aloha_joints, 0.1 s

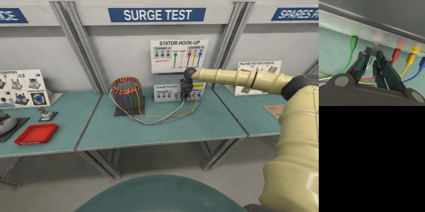R joints 103 47 70 99 89 72 -130, 817 -251 77, 17 0 -98, 2 -100 1, 17. Torso joints 625. Camera 133 -6 629, 73 -4 -68, -6 -100 0
[1.797, 0.829, 1.223, 1.723, 1.556, 1.263, -2.272, 0.15, 0.625]

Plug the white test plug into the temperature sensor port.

[1.793, 0.818, 1.224, 1.701, 1.558, 1.257, -2.285, 0.00, 0.625]
